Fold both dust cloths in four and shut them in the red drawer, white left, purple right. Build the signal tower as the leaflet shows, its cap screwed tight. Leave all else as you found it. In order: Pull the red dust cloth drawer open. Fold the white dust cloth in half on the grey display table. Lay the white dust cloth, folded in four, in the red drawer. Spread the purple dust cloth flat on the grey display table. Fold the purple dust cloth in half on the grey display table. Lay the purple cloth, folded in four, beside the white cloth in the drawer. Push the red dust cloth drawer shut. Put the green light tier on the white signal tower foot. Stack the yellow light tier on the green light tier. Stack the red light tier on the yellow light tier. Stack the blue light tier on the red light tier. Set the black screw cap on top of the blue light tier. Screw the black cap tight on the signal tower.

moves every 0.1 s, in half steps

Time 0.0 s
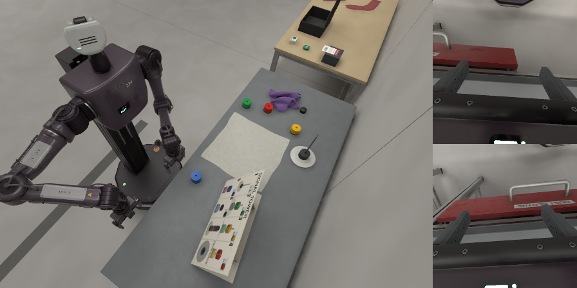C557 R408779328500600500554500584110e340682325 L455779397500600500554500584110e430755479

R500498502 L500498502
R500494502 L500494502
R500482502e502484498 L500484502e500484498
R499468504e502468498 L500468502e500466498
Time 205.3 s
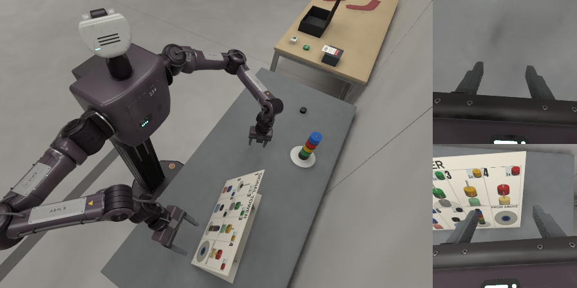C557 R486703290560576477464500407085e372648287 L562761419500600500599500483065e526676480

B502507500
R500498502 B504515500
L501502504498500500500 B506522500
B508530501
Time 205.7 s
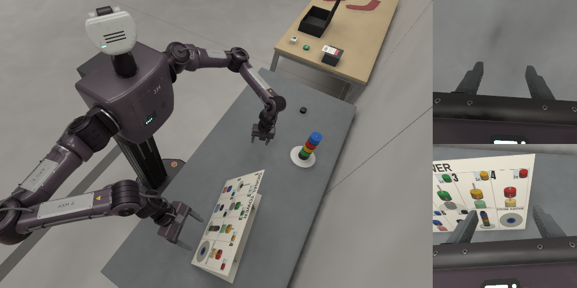C557 R491703295560576477464500407085e376648291 L567761424500600500599500483065e530676484

L503500507 B510537501
B512544501
B513549501
B515553501
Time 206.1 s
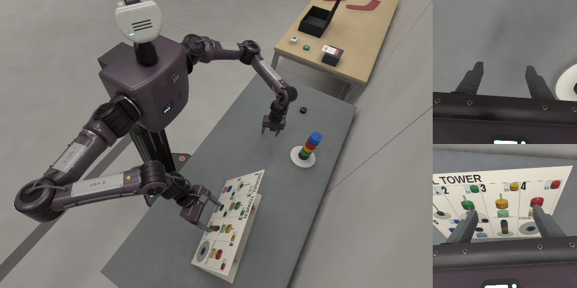C557 R507703310560576477465500406085e391648305 L583761439500600500599500483065e544676498

B516557501
B517561501
B517562500
B517563501
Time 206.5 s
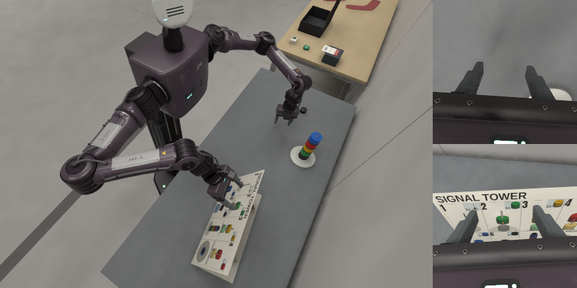C557 R529703329560576477465500406085e412648323 L604761458500600500599500483065e565676517

B517563501
B517563501
B516560501
B516557501
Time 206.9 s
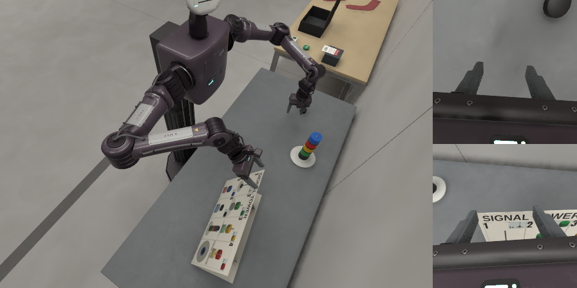C557 R550703349560576477465500406085e433648343 L625761478500600500599500484065e586676537

L496498499 B515553501
B513549501
B511543501
B510537500
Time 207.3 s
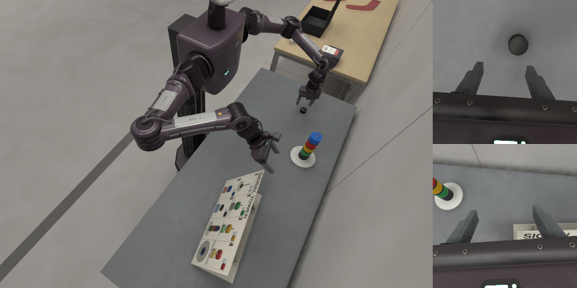C557 R567703364560577477465500406085e451648358 L641761494500600499599500484065e602676553

B508530500
B506523500
B504515500
B502507500
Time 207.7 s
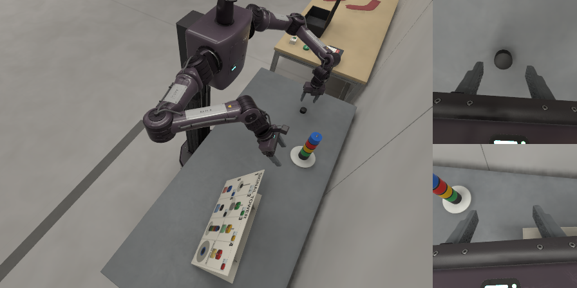C557 R574703370560576477465500406085e458649366 L648761500500600499599500484065e610676561

hold
hold
L495514495e506500487
L493534491e507502483
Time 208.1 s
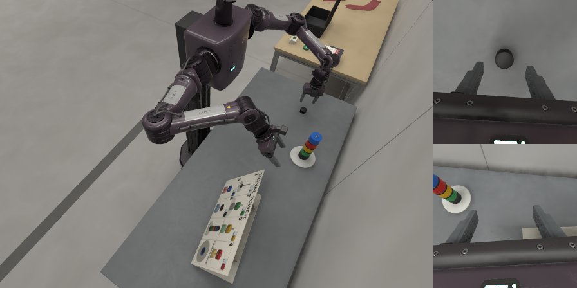C557 R573703370561576478465500406085e459648366 L647764499500600500599500484065e611675560

L494550487e503514478
L492556487e502522474
L491550491
L495540495
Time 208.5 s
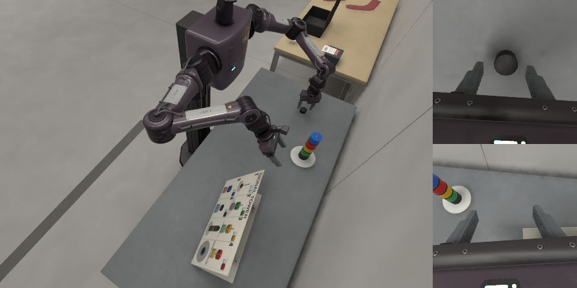C557 R573703370560576478465500406085e459648366 L646775496500600500599500484065e611679556

L496534499
L498528502
L500514502
hold
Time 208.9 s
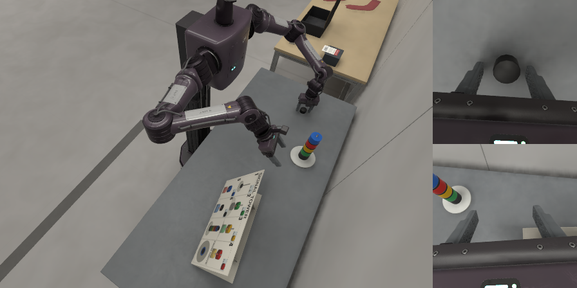C557 R573703370560576478465500406085e459648366 L646780496500600500599500484065e611682554

hold
L498498502
hold
L499498504
L503498507500500500460
L501498504500500500460
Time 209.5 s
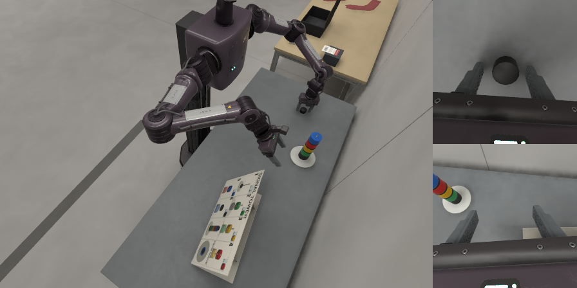C557 R573703370561576478465500406085e459648366 L647780497500600500599500484064e611681555

L500498502500500500460
L500500502500500500460
L498500502500500500460
L498500502500500500490
L498500502500500500490
L498500502500500500490
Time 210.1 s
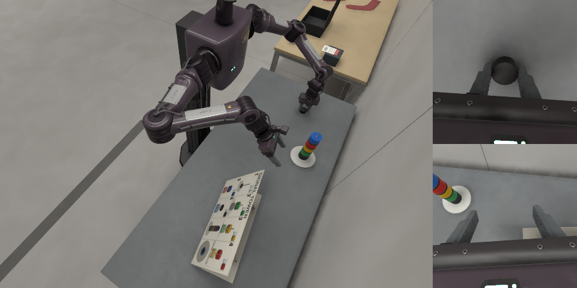C557 R573703370560576478465500406085e459648366 L647780497500600500599500484038e611681554

hold
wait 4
R508514511498498498500 L498496502
R521532523499498496500 L498492502
R535552538499496492500 L500486500
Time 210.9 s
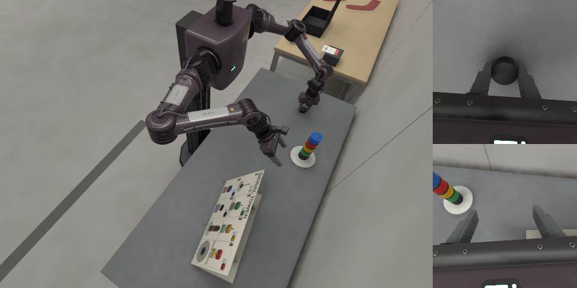C557 R577708373563575478466500406085e461648365 L646779497500600500599500484038e611681555

R547564548498492490500 L500482500
R549572552496492489500 L498480500
R551574552496492487500 L498480500
R550574554498492486500e575516487 L498480500
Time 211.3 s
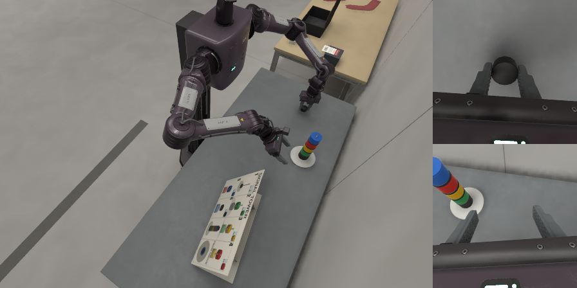C557 R588725384570569480472501404085e474650362 L647775496500600500599500484038e611680556

R549574552498492488500e582520492 L498480500
R549572552496492487500 L498480502
R550574554496492487500 L498480502
R551574552498492488500 L498480500
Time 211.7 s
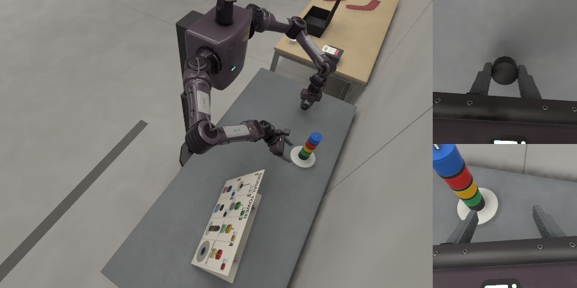C557 R600742396576562483478501403085e493657361 L646771496500600500599500484038e611678557

R551572552498492488500e576566518 L498480500
R549574552496492487500e575574528 L496480499
R549572552496494487500e579568536 L496480499
R549568552498494488500e574564544 L496480497
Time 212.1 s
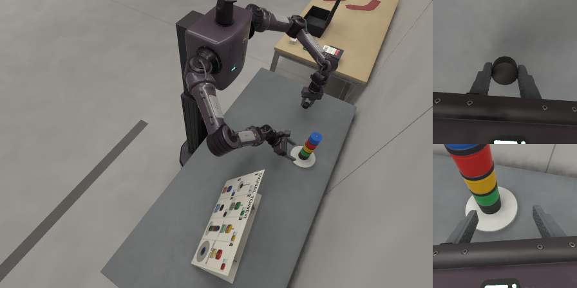C557 R611758407582555485482500402085e510672367 L646767496500600500599500484038e611677558

R545564547498492488500e552572546 L495480495e509484493
R535548534498494490500e532560539 L493472479e515474482
R526532518499496494500 L490462460e519470469
R521516505 L483452439e523464453
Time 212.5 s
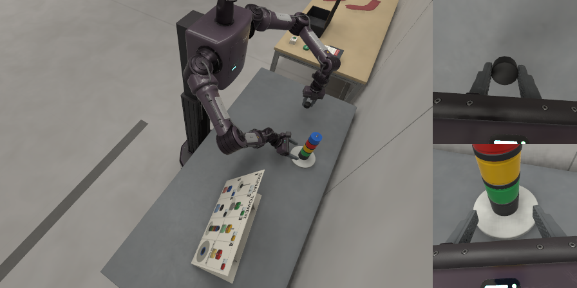C557 R619768414586550488486500401085e518683375 L645760490500600500599500484038e614672555

R518508499 L480444422e526456439
R515506496 L478438416e526448425
R514506498 L479438414e520442420
R516506498 L478438416e512440423
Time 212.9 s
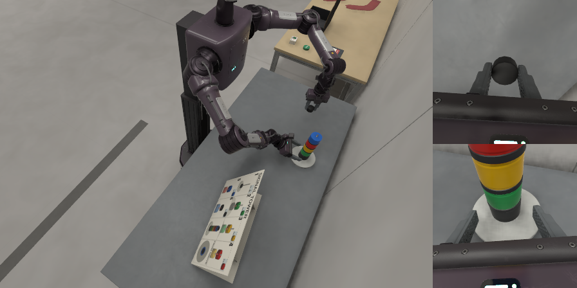C557 R623770413586550488486500401085e521685378 L641747471500600500599500484038e619660541

R517506496e507502507 L478438418e506436418
R516506498 L478438418e499432417
R516506498 L478438416e489434411
R515504496 L478440416e480434408
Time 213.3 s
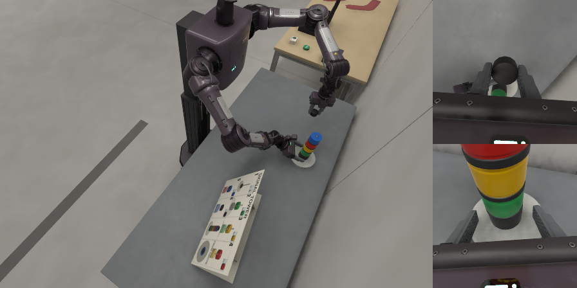C557 R627772412586550488486500401085e523686380 L637734452500600500599500484038e619645523

R514506498 L478440416e471436411
R516506498 L478440416e463444411
R514506498 L478444416e459464411
R510504500 L477454412e452482404
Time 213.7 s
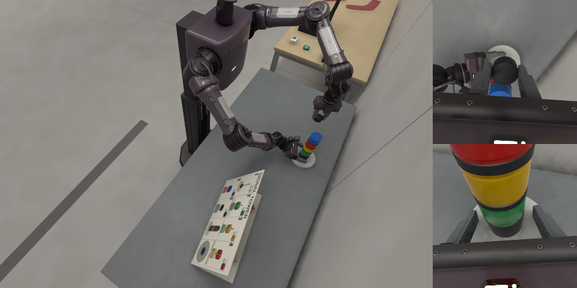C557 R631774412586550488486500401085e525688382 L633721433500600500599500484038e612633504

R508502499 L476468407e441492396
R506500499 L476484403e430510390
L478494408500502498500
L481500428
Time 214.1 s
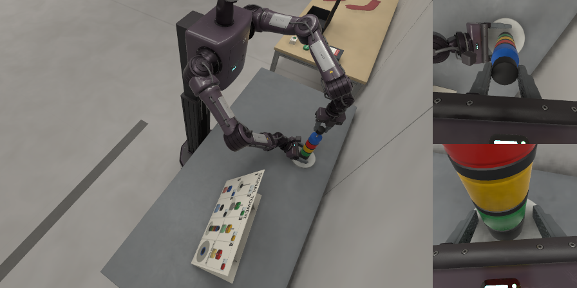C557 R632774412586550488486500401085e526688383 L629719411500600501599501483038e597634481

L485500451
L493498479
hold
L499500508498500500500
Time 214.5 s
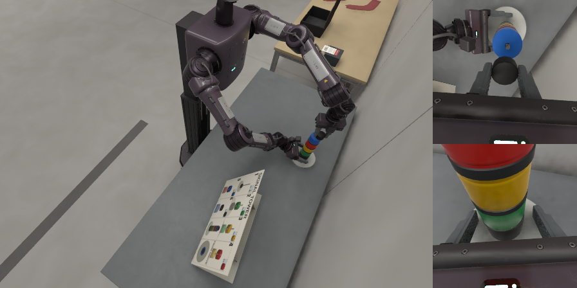C557 R632774412586550488486500401085e526688383 L628718406500600500599500483038e589639472

R499500504500500500460
R498500502500500500460
R498498502500500500460
R498496502500500500460
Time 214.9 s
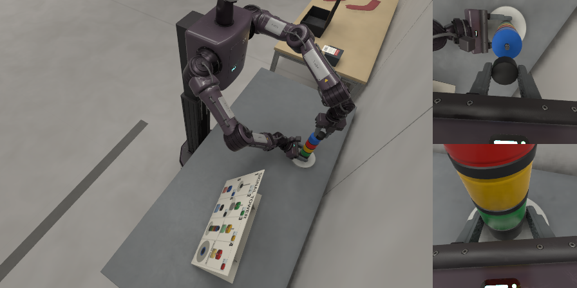C557 R632774412586550488486500401058e526688383 L628719406500600500599500483038e589639473

R500498502500500500460
R500498502498500500490
R500498502498500500490
R500498502498500500490
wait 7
R502498502 L496498512
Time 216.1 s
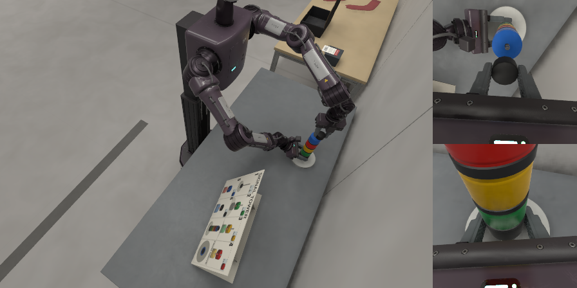C557 R632774412586550489486500401055e526688383 L628719406500600500599500483038e589639473

L496498514
hold
L499500508
hold
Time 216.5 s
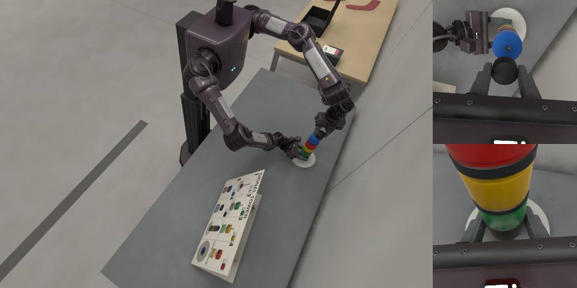C557 R632774412586550488486500401055e526688383 L628719407500600500599500483038e591638474

hold
L501504518
L503510531
L503512531
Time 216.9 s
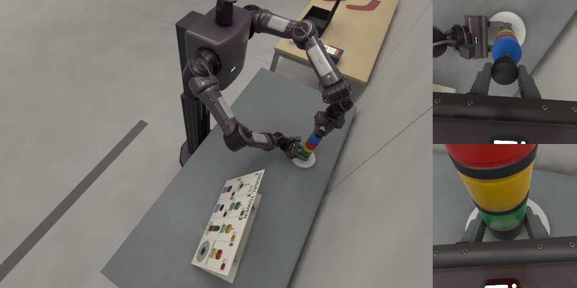C557 R632774412586550488486500401055e526688383 L628720410500600500599500483038e594637477

L502510525
L500510516
L497512508
L497508506
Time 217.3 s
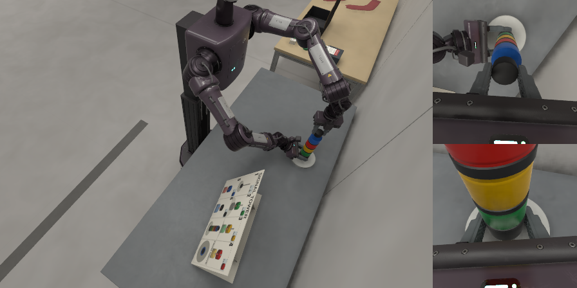C557 R632774412586550488486500401055e526688383 L628723412500600500599500483038e597637480

hold
hold
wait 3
L499498504
hold
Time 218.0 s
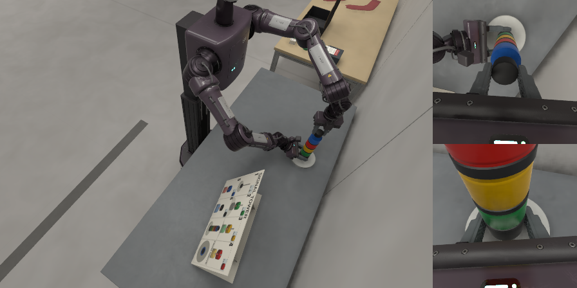C557 R632774412586550488486500401055e526688383 L629723412500600500599500483038e597638480

hold
hold
L501502506
L503504507
L501504506
